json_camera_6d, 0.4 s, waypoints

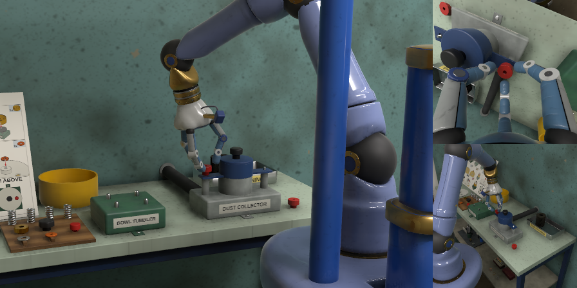R -27 40 1650, 23 92 32, -94 29 -15, 34, tips 0 -25 147, 22 13 147, -21 12 147. Base. Camera 521, 1 -98 -22
{"arm": {"position": [-0.027, 0.040, 1.650], "rotation": [0.234, 0.264, -0.936, -0.945, 0.289, -0.155], "gripper": 0.034, "thumb": [0.000, -0.025, 0.147], "index": [0.022, 0.013, 0.147], "middle": [-0.021, 0.012, 0.147]}, "base": [0.000, 0.000, 0.000]}

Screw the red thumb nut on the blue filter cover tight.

{"arm": {"position": [-0.027, 0.039, 1.650], "rotation": [0.912, -0.089, -0.399, -0.339, 0.381, -0.860], "gripper": 0.034, "thumb": [0.000, -0.025, 0.146], "index": [0.022, 0.013, 0.147], "middle": [-0.021, 0.012, 0.147]}, "base": [0.000, 0.000, 0.000]}
